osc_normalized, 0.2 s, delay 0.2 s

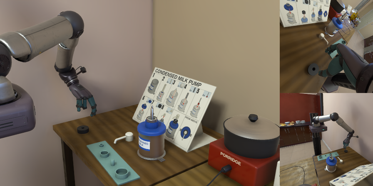R 482 336 113, -1 0 -100, 35 -94 0, 75, tips 15 2 124, 24 92 126, 6 92 126, -10 40 66, -22 39 59. Base. Camera -54 -857 644, 55 77 -33, 81 -58 0

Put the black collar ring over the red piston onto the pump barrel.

[-0.002, 0.011, -0.019, 0.007, 0.009, 0.014, -0.57, 0.000, 0.000, 0.000, 0.000, 0.000, 0.000, 0.000, 0.000, 0.000, 0.000, 0.000, 0.000, 0.000, 0.000, 0.000, 0.000, 0.000, 0.000]
